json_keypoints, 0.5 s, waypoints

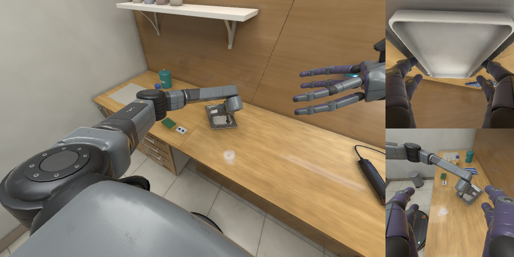R 615 -61 445, 2 85 -53, 100 -3 0, 151, tips 22 -87 176, 22 87 176, -22 87 176, -22 -87 176. L 835 259 38, 50 40 -76, -64 77 -1, 139, tips 22 77 176, 22 -80 176, -22 -76 176, -22 76 176. Camera 116 42 675, 56 36 -75, 54 -84 0
{"right": {"points": [612.1, -162.9, 508.8, 529.4, -58.9, 445.0, 700.6, -63.9, 444.7], "thumb": [22.1, -87.4, 176.0], "index": [22.1, 87.2, 176.1], "middle": [-22.1, 87.2, 176.1], "ring": [-22.1, -87.2, 176.1]}, "left": {"points": [774.7, 210.9, 130.1, 784.7, 320.4, 37.4, 885.4, 198.0, 39.2], "thumb": [22.0, 77.4, 175.9], "index": [22.1, -80.3, 175.8], "middle": [-22.1, -75.9, 176.1], "ring": [-22.1, 76.0, 176.3]}}

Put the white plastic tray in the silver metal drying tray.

{"right": {"points": [611.9, -162.9, 508.9, 529.2, -58.9, 445.1, 700.4, -63.9, 444.9]}, "left": {"points": [759.9, 199.1, 186.5, 766.1, 313.4, 93.8, 874.6, 181.5, 95.8], "thumb": [22.0, 87.8, 175.9], "index": [22.1, -87.7, 175.9], "middle": [-22.1, -87.9, 176.1], "ring": [-22.1, 88.0, 176.3]}}
